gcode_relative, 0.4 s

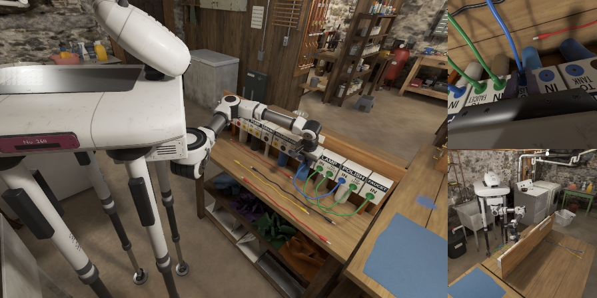R 796 98 1001, 30 17 -94, -51 86 -1, 17. Base. Camera 243 -577 1625, 17 79 -59, 98 -18 4

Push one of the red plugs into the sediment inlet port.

G91 G1 X-1.4 Y-0.9 Z6.5 A-0.2 B0.0 C0.2 S24.1
M100 (base) -0.4 -0.1 0.0
